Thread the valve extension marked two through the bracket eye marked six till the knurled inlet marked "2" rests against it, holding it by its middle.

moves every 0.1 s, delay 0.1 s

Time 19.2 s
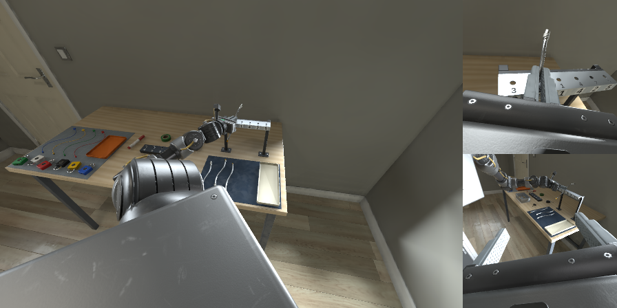C541 R604572267429516568562470572110e626575161 L507611443549519585586500450005e423611344

hold
L501500501500500500510
hold
hold
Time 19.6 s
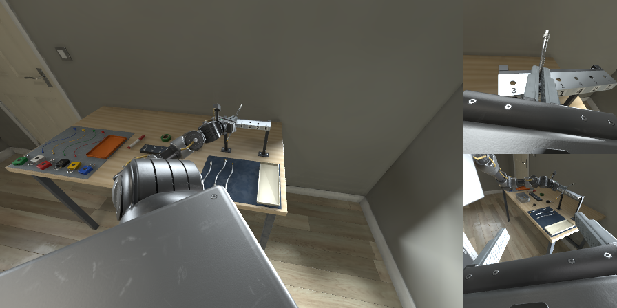C541 R604572267429516568562470572110e626575161 L507611443549519585586500450012e423611344

L500500500
L499500498
L496499493
L493499488
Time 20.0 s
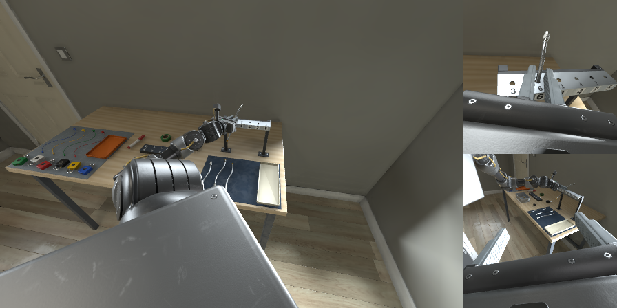C541 R604572267429516568562470572110e626575160 L507611443549519585586500450015e423611344

L489499483501500499500
L488500480502500499500
L487502478503500498500
L487504478504500497507
